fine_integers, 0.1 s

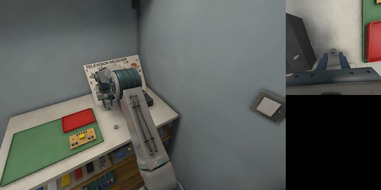R 688 -7 893, 0 0 -100, 10 100 0, 34. Base. Camera -1 108 1485, 69 -39 -61, -49 -87 0
68839,-663,89304,1518,31345,-23,3392,0,0,0

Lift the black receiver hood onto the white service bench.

68859,-703,93591,1504,31345,-23,3392,-2,-1,-4
